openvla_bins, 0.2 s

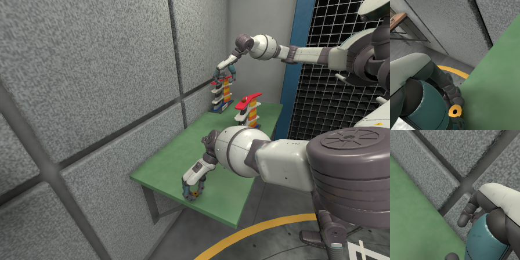R 190 -301 1119, 9 87 49, -99 2 15, 31, tips 24 22 136, 24 94 138, 9 54 93. L 2 270 750, 8 87 49, 83 -33 46, 17, tips 21 -38 153, 34 -75 155, 9 -75 154. Base. Camera 1422, -8 -87 -49

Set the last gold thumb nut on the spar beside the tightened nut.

128 128 128 128 128 128 67 128 128 128 128 128 128 128 128 128 128 128 128 128 128 128 4 129 127 128 128 128 128 128 128 128 128 128 128
